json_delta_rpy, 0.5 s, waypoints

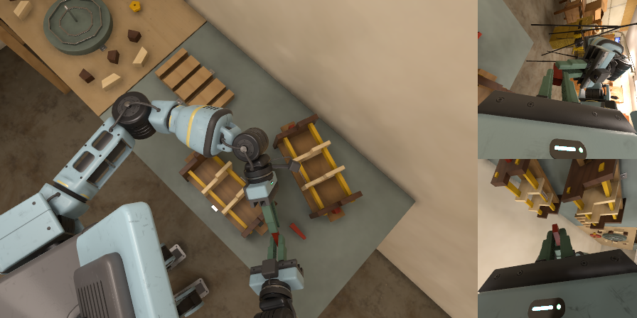R 460 -91 287, 56 58 -59, -82 37 -43, 11. L 476 -54 298, -29 -87 -40, -52 -21 83, 17. Base. Camera 385 -32 1137, 14 19 -97, 81 -59 0

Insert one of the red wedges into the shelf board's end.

{"right": {"position": {"x": -0.2, "y": -0.8, "z": -0.1}, "rotation": {"roll": -0.2, "pitch": 0.0, "yaw": -0.1}, "grip": 0.35}, "left": {"position": {"x": -0.6, "y": -0.1, "z": 0.3}, "grip": 0.01}, "base": {"forward": 0.0, "left": -0.2, "turn_left": 0.0}}
